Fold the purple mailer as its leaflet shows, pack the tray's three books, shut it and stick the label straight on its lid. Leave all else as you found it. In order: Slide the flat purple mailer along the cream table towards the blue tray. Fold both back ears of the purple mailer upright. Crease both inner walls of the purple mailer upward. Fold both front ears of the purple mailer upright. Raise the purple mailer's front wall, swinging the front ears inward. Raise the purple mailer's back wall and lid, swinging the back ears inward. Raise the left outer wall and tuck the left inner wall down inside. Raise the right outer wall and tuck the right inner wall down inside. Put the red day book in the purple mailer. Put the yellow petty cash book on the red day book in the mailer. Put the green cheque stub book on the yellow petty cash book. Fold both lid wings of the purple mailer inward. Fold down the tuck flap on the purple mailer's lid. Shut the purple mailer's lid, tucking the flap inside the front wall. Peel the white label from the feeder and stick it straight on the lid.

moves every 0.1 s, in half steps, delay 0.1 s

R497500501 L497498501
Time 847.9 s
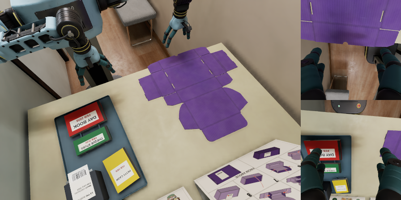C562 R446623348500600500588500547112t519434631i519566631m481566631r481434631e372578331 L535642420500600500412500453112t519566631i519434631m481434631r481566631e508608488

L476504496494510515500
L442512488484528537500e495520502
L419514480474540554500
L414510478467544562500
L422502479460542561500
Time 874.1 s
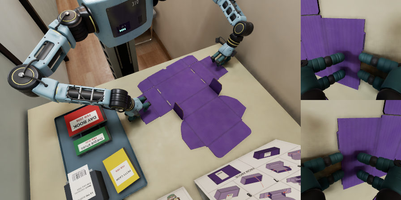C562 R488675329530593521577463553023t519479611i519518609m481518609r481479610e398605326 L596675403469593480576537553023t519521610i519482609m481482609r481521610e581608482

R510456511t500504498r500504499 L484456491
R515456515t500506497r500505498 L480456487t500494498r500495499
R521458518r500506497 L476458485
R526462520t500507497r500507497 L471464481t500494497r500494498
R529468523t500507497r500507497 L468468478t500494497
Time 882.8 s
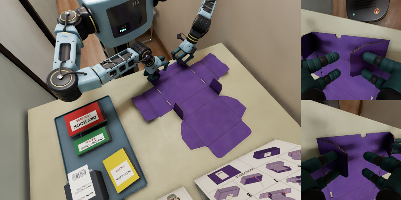C562 R511660379535591524575458551046t519468616i519529614m481529614r481470614e431603321 L540663399463589475573545551039t519528612i519473612m481473612r481527612e580606486

R554468425476500535500t500502498 L528446525516500478500
R573486422475500537500 L528468525519500476500
R581504424476500535500t500501499e609474540 L524484521521500472500
R580522430476500531500 L522492520521500472500e512498468
R569544447482500521500 L521496518520500469500e512498466
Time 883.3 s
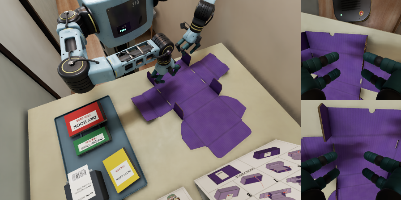C562 R522653363510599508582487556045t519469614i519530614m481530614r481470614e447594325 L547653405478597486579526555039t519528612i519473612m481472612r481528612e581603485

R556562465489500510500 L519502517519500471500e510496461
R543576481494500504500 L513518514517502477500
R538578488 L510534513514502482500
R534574493 L501542513
R528562497 L495540511
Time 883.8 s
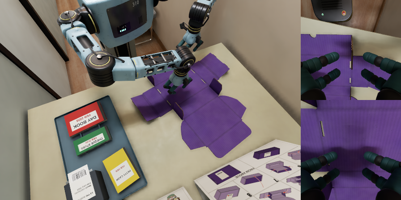C562 R533665355499600501582501557045t519470614i519530614m481530614r481470614e462599333 L551654408496600498583504556039t519528612i519473612m481472612r481528612e583604479

R516540498 L492526508
hold
hold
hold
R497500501
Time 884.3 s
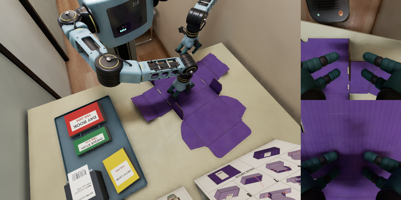C562 R538675354499600500583501557045t519470614i519530614m481530614r481470614e466603336 L551661410499600501583500556039t519528612i519473612m481472612r481528612e583605479

Lt500497508i500506504m500506504r500494504
Lt500493508
Lt500494508i500506504m500506504
Lt500502508i500506504m500506504r500494504
Lt500508507i500503503m500506503r500494503
